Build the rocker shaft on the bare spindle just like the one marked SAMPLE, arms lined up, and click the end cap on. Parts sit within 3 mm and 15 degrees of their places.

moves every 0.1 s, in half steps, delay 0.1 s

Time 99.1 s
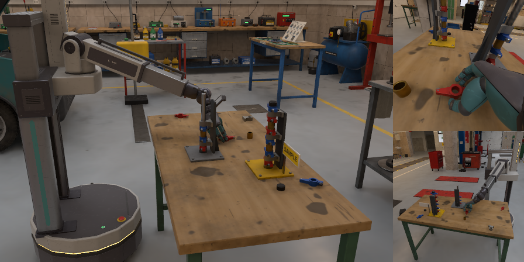C520 R534653654550587493488500401045t515518622i523578623m507578622r491532579l482532570e486602689

hold
hold
Rt500504500i500497500m499498500
Rt500507500i500493500m499494500
Rt500510500i500490500m499491500
Rt500510500i500490500m499489500
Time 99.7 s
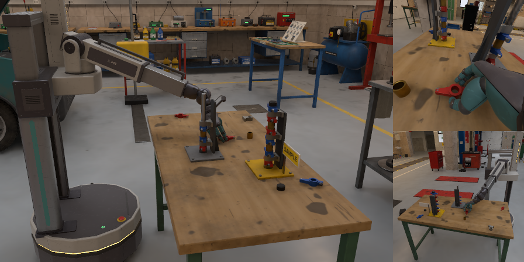C520 R534653654550586493488499401037t515523622i523573623m507577623r491532579l482532570e486603689

Rt500509500i500491500m499488500
Rt500499500i501500500m499493500
Rt501507498i500497499m499497499r500499498l501500499
Rt502515494i499492498m499494497r500499496l501499497
Rt503521492i498489497m499491496l502499496
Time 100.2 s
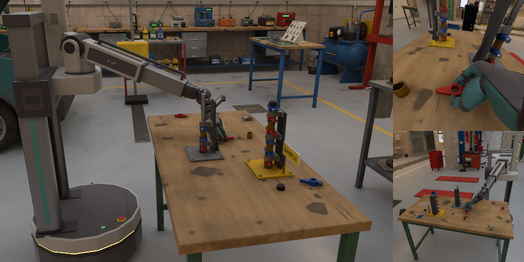C520 R534653654550586493488499401028t515527622i524568623m507572623r491531578l482532569e486603689

Rt502518494i498488497r500499496l502499496
R501494501t502518494i498485497m499490498r500499496l502500496
R501472501r500499496l501499496
R497446497501496499500t502516495i499487497m499494499r500499496l501499496
R488430490501490499500t502513496i499490498m499496499r500499496l500499496
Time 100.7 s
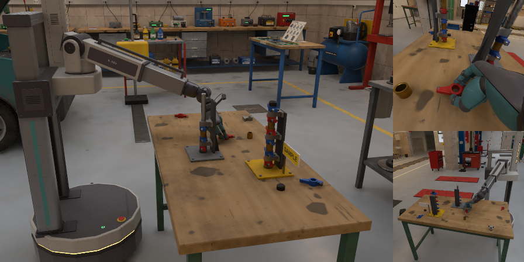C520 R534649654550587494488500401025t515528621i524568623m507569622r491530572l484530562e486600689

R471422478500478500500t502516495i499489498r500499496
R452418465500462500500t503518494i498488497m499494498r500499496l500501498
R437414458500454500500t503520493i498486497m499493498r500500496
R433412456500452500500r500500496l500501499
R431412455500452500500r500500496
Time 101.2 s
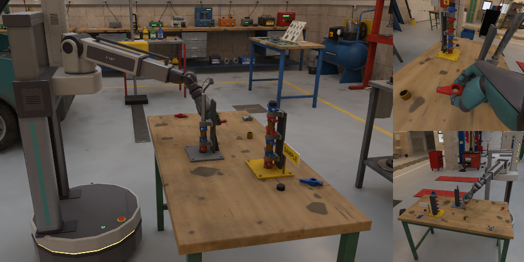C520 R522628647549587509517500401025t515528622i523568623m506569623r491529567l483531558e469582678

R431412455499452499500r500500496
R431414455499450499500
R434416452500450500500
R439416448499448501500
R444416442499446501500
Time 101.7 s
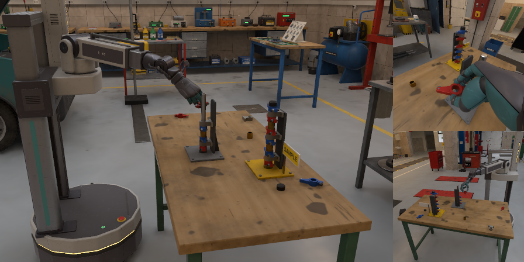C520 R503604635540587529558500418025t515528622i523568623m506569623r492529565l483531557e445562657

R452418436500446500500
R463426430500446500500
R479440435500452500500
R495460447501464501500
R503474456501472501500
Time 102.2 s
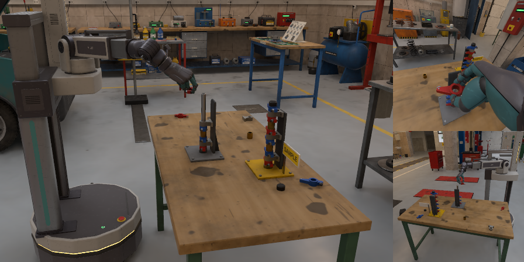C520 R492585619524587543588499452025t515528622i523568623m506569623r492529565l483531557e436546628

R506482462503478500500
R512482459501478499500
R516482455500476500500
R516486464501482501500
R509492481501492501500
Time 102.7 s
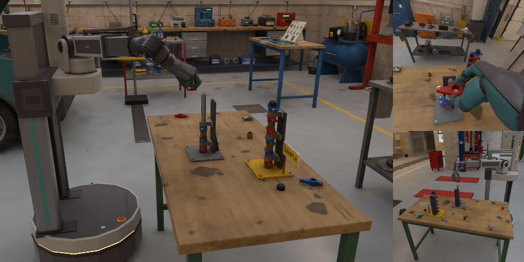C520 R494580607514587548596500473025t515528622i523568623m506569623r492529565l483531557e442541608

R504498496500498500500
hold
hold
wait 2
R503500506
hold
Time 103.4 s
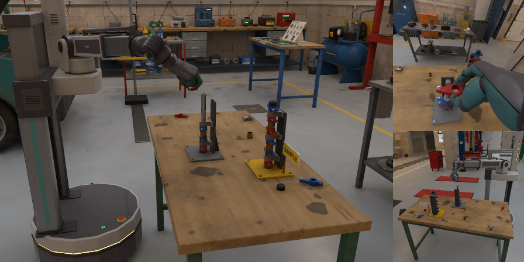C520 R495580606513587548597500474025t515528622i523568623m506569623r492529565l483531557e444540604

hold
hold
R524502508500496500500
R545504516500492500500t502520493m500494498l501500500
R556506522500492500500
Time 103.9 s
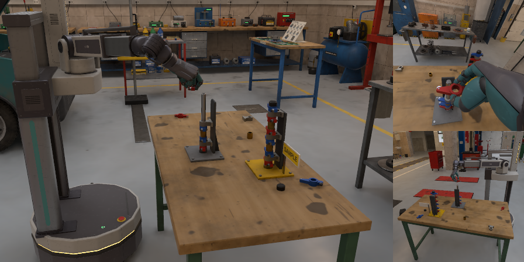C520 R496580607512586549597500475025t515528622i523568623m506569623r492529565l483531557e446540605

R554508524500492500500
R536514521
R518520519
R505524512
R503524506
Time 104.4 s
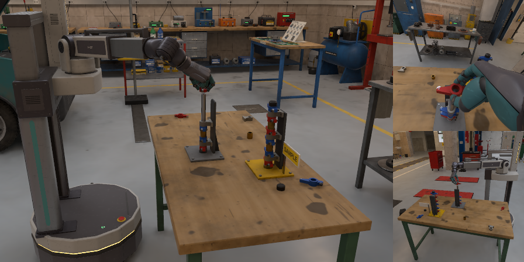C520 R507583612510586549598500481025t514528621i523568623m506569623r492529565l483531556e456543607

R501526501
R501530501
R501544501
R501560501
R501574501
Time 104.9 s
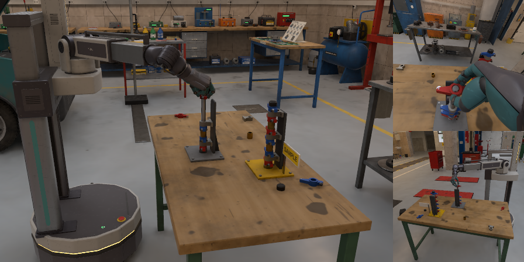C520 R507592613510586549598500481025t514528621i523568623m506569623r492529564l483531556e456551608

R503580500
R501576501
R500562500
R500544500
R501528501
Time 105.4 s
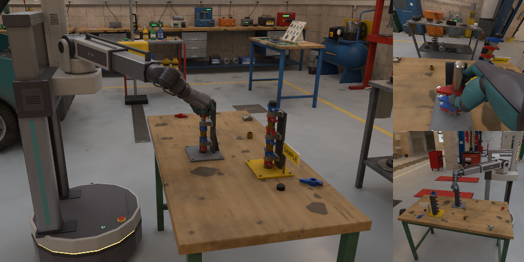C520 R507611613510586550598500481025t514528621i523568623m506569623r492529564l483531556e456567607

R501512501
Rt502516495i498487497m500496499
Rt502513496i499489497m500498499
hold
hold
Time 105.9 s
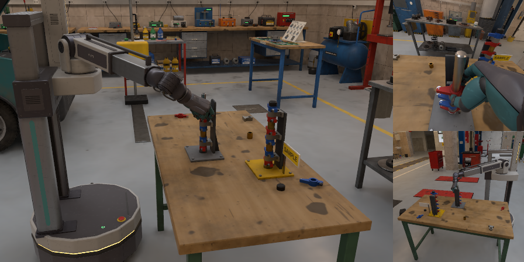C520 R507615613510586549598500481026t514528622i523568623m507570623r492529564l483531556e456570607

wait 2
R501498499
hold
Rt502515495i498488497m500497499
Rt502517495i498487497m500496499
Rt502519494i498486497m500495499
R500500500t501510498i499493499m500497500r500500499
Rt500499500i501500500m499500500r500500499
Rm500501500r499500500
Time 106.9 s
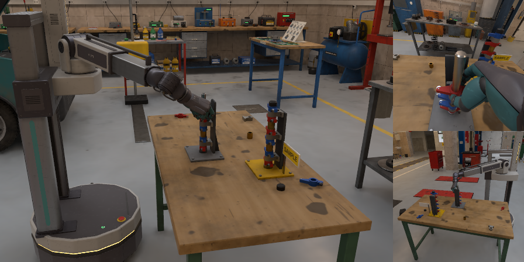C520 R507615613510586549598500481026t515528622i523569623m507570623r492529565l483531556e456570607

Rt500499500i500500499r499500500
Rt500499500i499500500m500501500r500500499
Ri499501500m500502500r500500499
Rt500498499i500502500m500503499
hold
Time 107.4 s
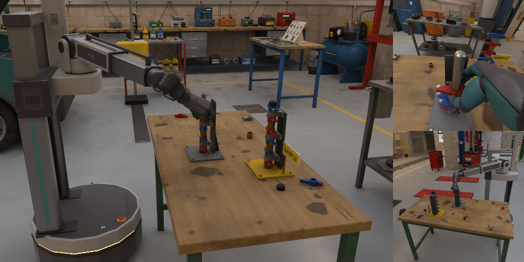C520 R507615612510586549598500481030t515526622i523571623m507571623r492529565l483531556e456570607

Rt500498500m499500500r500500502l500500502
Rr500500505l499500505
R501490501t500498501r500502509l499500510
R501472501l500500506
R500460497r500502505l501500506
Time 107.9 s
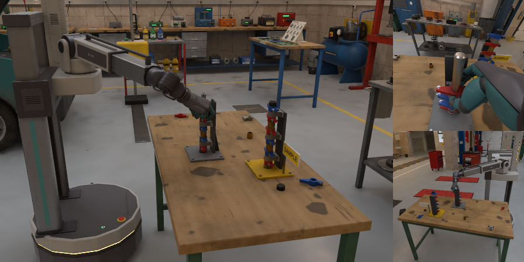C520 R507614612510586549598500481035t515523622i524572623m506573623r492529572l482531563e456570607

R498460486r500501504l500502506
R491466467l500501503
R484468444l500501503
R491474440499500501500l500501502
R512482451497502500500
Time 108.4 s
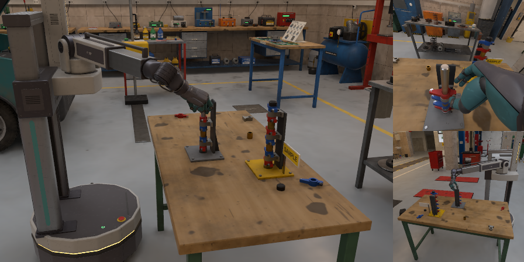C520 R504604604510587549598500481035t515522622i524572623m506573623r492531578l482532569e454561601

R544490468494504500500
R577498483491506502500l500500501
R602506499487508504500
R617514512486512502500
R617524533484514504500
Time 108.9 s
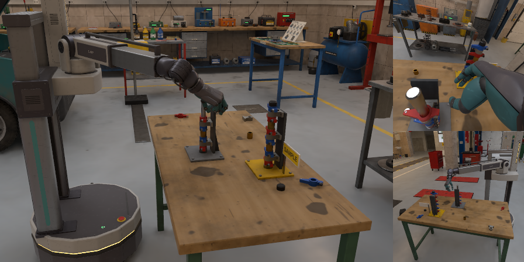C520 R521603597510590542597500476035t515522622i524572623m506573623r492531578l482532570e468558596

R610534554486518505500
R592544576487522504500
R574554595487524504500
R554558606487524504500
R539562611487524504500
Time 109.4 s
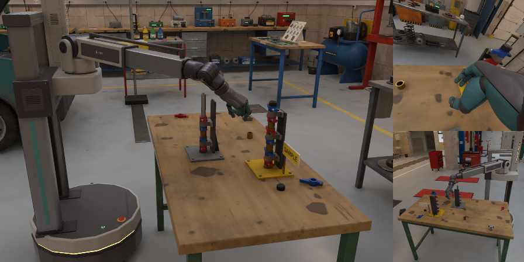C520 R546615614512595530591501459035t515522622i524572623m506573623r492531578l482532570e491564617

R529564612490526504500
R524566611491528505500
R522566610491528505500
R524568609491528505500
R522560592493526507500
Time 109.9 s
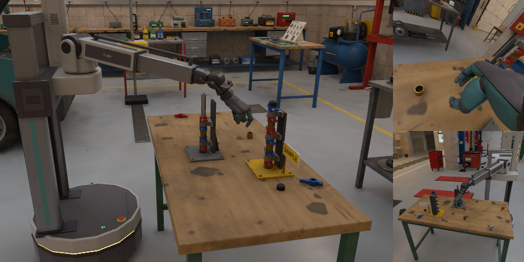C520 R554632643514597518578500438035t515522622i524572623m506573623r492531578l482532570e499578653

R520546569494522505500
R514530544496516504500
R508512520
hold
hold
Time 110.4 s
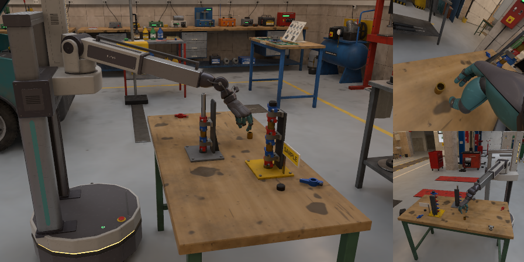C520 R557641655513598512569500427035t515522622i524572623m506573623r492531578l482532570e505586672

R518508513t500498500i500502500m500502500
R537516526t500496500i500505500m500505500
R540530529
R529540522
R516542512
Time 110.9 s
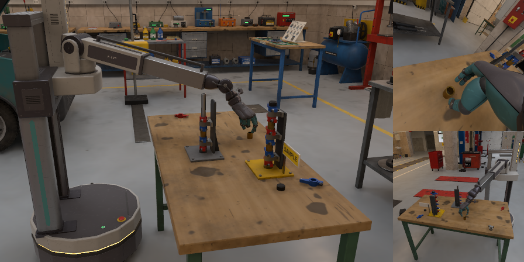C520 R564645660513598512569500427043t514519622i524577623m506577623r492531578l482532570e511589676

R507536505
R501520501
hold
R500500500
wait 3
Rt501505500i500497500m500497500
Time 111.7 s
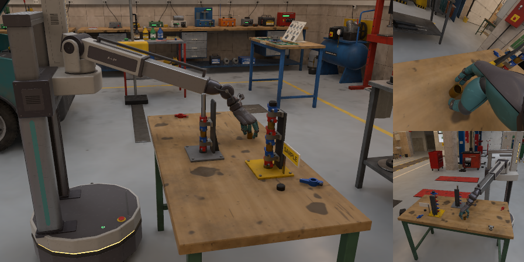C520 R565651661513598512569500427044t514518622i524577623m506577623r492531578l482532570e513596677

Rt501509500i500493500m500494500
Rt500511500i500490500m500491500
Rt500511500i500489500m500490500
Rt500504500i500491500m500490500
Ri500496500m500496500
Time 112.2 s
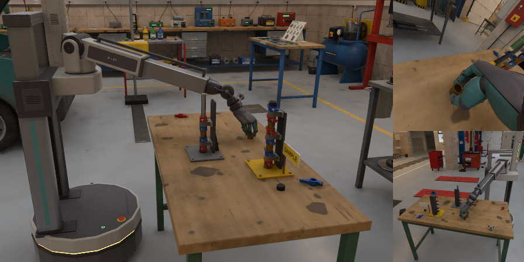C520 R565651661513598512569500427022t515530623i524566623m506567623r492531578l482532570e513596677

Rt501506497i500498499m500499499
Rt501516495i499496499m500497498r500499497l501500498
Rt502522492i498492498m500493497r500499496l501499496
Rt502521492i498489497m500491496r500499496l502499496
R500486500t502520492i498488497m499489496r500499496l502499496
